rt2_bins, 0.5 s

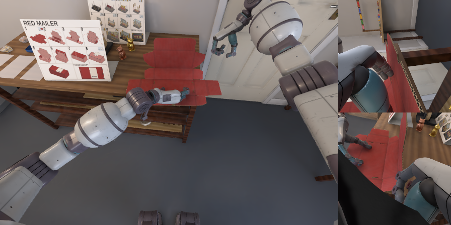R 860 -257 904, -36 -8 -93, 23 96 -17, 10, tips 24 24 133, 30 56 114, 8 54 93. L 708 -9 793, 85 -13 -51, 11 99 -8, 97, tips 13 2 152, 24 -115 154, 6 -116 154. Base. Camera 214 3 1344, 54 1 -84, 3 -100 0

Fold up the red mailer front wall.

0 87 143 121 123 91 45 241 128 128 128 129 122 118 128 128 128 142 139 145 133 172 132 40 131 129 129 131 126 128 128 127 128 128 128 128
